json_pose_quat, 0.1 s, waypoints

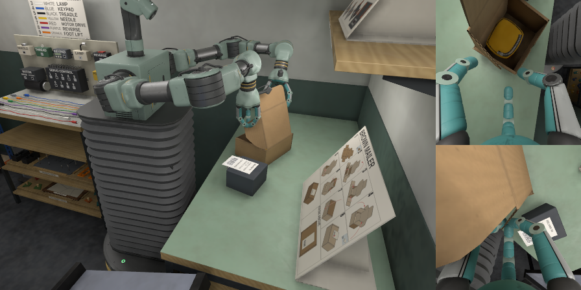R 473 -15 185, 6 15 -99, 15 -98 -14, 2, tips 0 -12 147, 6 5 146, -6 4 147. L 557 225 189, -8 -45 -89, -83 -46 30, 63, tips 0 27 147, 57 -33 147, -23 -13 146. Base. Camera 571 -1003 645, -19 85 -49, 98 22 1
{"right": {"position": [0.473, -0.015, 0.185], "rotation": [0.073, -0.994, -0.073, -0.038], "gripper": 0.002, "thumb": [0.000, -0.012, 0.147], "index": [0.006, 0.005, 0.146], "middle": [-0.006, 0.004, 0.147]}, "left": {"position": [0.557, 0.225, 0.189], "rotation": [0.220, 0.852, -0.469, 0.076], "gripper": 0.063, "thumb": [0.000, 0.027, 0.147], "index": [0.057, -0.033, 0.147], "middle": [-0.023, -0.013, 0.146]}, "base": [0.000, 0.000, 0.000]}

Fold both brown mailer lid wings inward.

{"right": {"position": [0.496, -0.020, 0.185], "rotation": [0.074, -0.987, -0.137, -0.034], "gripper": 0.000, "thumb": [0.000, -0.003, 0.143], "index": [-0.001, -0.001, 0.141], "middle": [0.002, -0.002, 0.141]}, "left": {"position": [0.548, 0.229, 0.188], "rotation": [0.215, 0.880, -0.413, 0.090], "gripper": 0.064, "thumb": [0.000, 0.027, 0.146]}, "base": [0.000, 0.001, -0.001]}
